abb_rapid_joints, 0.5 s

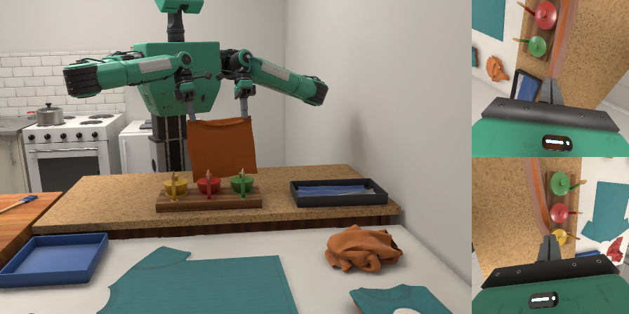R joints 87 32 -83 141 -107 99 31, 395 -78 276, 34 4 -94, 91 -25 32, 2. L joints 67 37 -61 136 69 -105 162, 443 109 275, 29 -13 -95, -91 25 -32, 2. Torso joints 752. Base. Camera 1765 -623 503, -86 45 -25, 47 88 -3
T_ROB_R: MoveAbsJ [87.4,31.6,-83.1,141.1,-107.2,99.0,30.9], vmax, fine, tool0;
T_ROB_R: g_MoveTo 1.8;
T_ROB_L: MoveAbsJ [67.0,37.2,-61.3,136.1,68.6,-105.2,161.9], vmax, fine, tool0;
T_ROB_L: g_MoveTo 1.8;
Set_torso [752.1];
Set_base [0.0,0.0,0.0];

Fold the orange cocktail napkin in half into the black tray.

T_ROB_R: MoveAbsJ [87.4,32.0,-83.0,141.8,-107.3,99.1,31.2], vmax, fine, tool0;
T_ROB_R: g_MoveTo 0.0;
T_ROB_L: MoveAbsJ [67.3,36.6,-61.5,136.4,68.6,-105.7,162.7], vmax, fine, tool0;
T_ROB_L: g_MoveTo 0.0;
Set_base [51.2,37.0,7.8];
